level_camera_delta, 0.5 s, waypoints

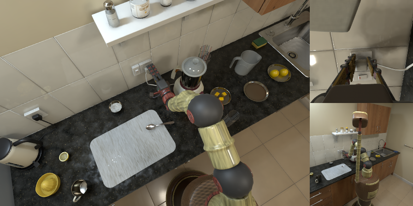R -68 871 640, -46 0 89, -1 100 -1, 38. Base. Camera 1062, -5 90 42, 100 5 0

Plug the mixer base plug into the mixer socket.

R495500511500501500462 B500500500
